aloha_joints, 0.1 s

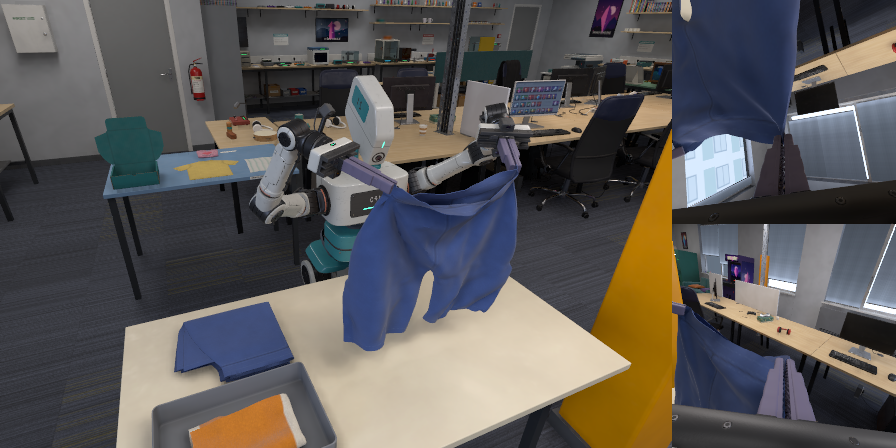R joints 116 42 -53 59 -89 72 -8, 646 -276 1333, 83 50 -27, 52 -86 0, 4. L joints 130 26 -86 63 -81 52 14, 660 62 1332, 81 -52 -27, 54 84 0, 3. Torso joints 216. Base. Camera 1289 -700 1635, -80 38 -46, 42 91 1
[2.265, 0.454, -1.494, 1.095, -1.419, 0.900, 0.253, 0.02, 2.021, 0.728, -0.927, 1.022, -1.546, 1.262, -0.145, 0.03, 0.216, 0.000, 0.000, 0.000]

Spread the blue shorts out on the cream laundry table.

[2.191, 0.372, -1.498, 0.947, -1.459, 0.799, 0.193, 0.00, 1.975, 0.661, -0.934, 0.905, -1.586, 1.130, -0.210, 0.05, 0.216, 0.000, 0.000, 0.000]
